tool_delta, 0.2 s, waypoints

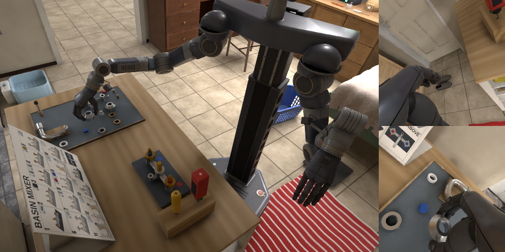R -431 792 869, 0 100 0, -78 0 -62, 43, tips 15 17 124, 24 75 125, 6 75 125, -10 41 57, -21 41 51. L 392 676 442, 0 100 0, 62 0 78, 96, tips 15 12 123, 21 -106 124, 4 -106 125, -13 -107 122, -28 -104 102. Base. Camera 1693, 3 70 72, 100 -4 0

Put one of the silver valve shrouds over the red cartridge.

R547491487500500496485t501514498i499493499m500492498r500502499l500500500 L500500500 B500500500
